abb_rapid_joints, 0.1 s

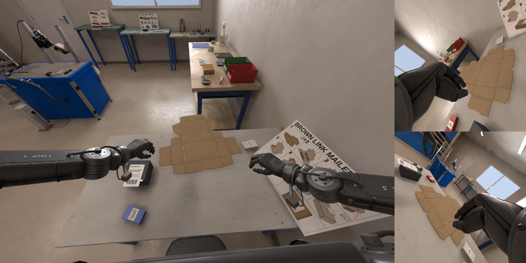R joints 11 102 -54 142 -36 -17 108, 356 -242 241, 31 21 -93, 76 53 37, 4, tips 13 31 104, 17 48 105, 4 48 105, -10 49 102, -23 50 92. L joints 114 64 -146 132 0 -27 92, 448 168 244, 25 -18 -95, -77 55 -31, 5, tips 13 -31 104, 18 -48 105, 3 -48 105, -11 -48 102, -23 -50 91. Torso joints 843. Base. Camera 132 -6 712, 67 -5 -74, -7 -100 0
T_ROB_R: MoveAbsJ [10.9,102.2,-53.8,142.4,-36.1,-17.0,107.6], vmax, fine, tool0;
T_ROB_R: g_MoveTo 4.4;
T_ROB_R: Set_thumb [12.9,30.8,104.2];
T_ROB_R: Set_index [17.4,47.7,105.3];
T_ROB_R: Set_middle [3.6,47.9,105.5];
T_ROB_R: Set_ring [-10.2,48.6,102.2];
T_ROB_R: Set_little [-23.1,50.2,91.7];
T_ROB_L: MoveAbsJ [114.1,63.8,-145.6,132.4,-0.1,-27.4,92.1], vmax, fine, tool0;
T_ROB_L: g_MoveTo 4.6;
T_ROB_L: Set_thumb [12.9,-30.7,104.5];
T_ROB_L: Set_index [17.5,-47.8,105.0];
T_ROB_L: Set_middle [3.1,-48.0,105.4];
T_ROB_L: Set_ring [-10.9,-47.9,102.5];
T_ROB_L: Set_little [-23.2,-50.2,91.5];
Set_torso [842.7];
Set_base [0.0,0.0,0.0];

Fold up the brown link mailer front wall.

T_ROB_R: MoveAbsJ [10.7,101.8,-53.8,142.1,-36.0,-17.0,107.3], vmax, fine, tool0;
T_ROB_R: g_MoveTo 4.6;
T_ROB_R: Set_thumb [13.0,30.5,104.3];
T_ROB_R: Set_index [17.3,47.6,105.0];
T_ROB_R: Set_middle [3.6,47.8,105.7];
T_ROB_R: Set_ring [-10.2,48.7,102.2];
T_ROB_R: Set_little [-23.0,50.3,91.8];
T_ROB_L: MoveAbsJ [113.8,63.8,-145.5,132.3,-0.5,-27.4,92.3], vmax, fine, tool0;
T_ROB_L: g_MoveTo 4.9;
T_ROB_L: Set_thumb [13.0,-30.4,104.5];
T_ROB_L: Set_middle [3.6,-48.1,105.3];
T_ROB_L: Set_ring [-10.9,-47.8,102.5];
Set_torso [818.1];
Set_base [0.0,0.1,0.0];
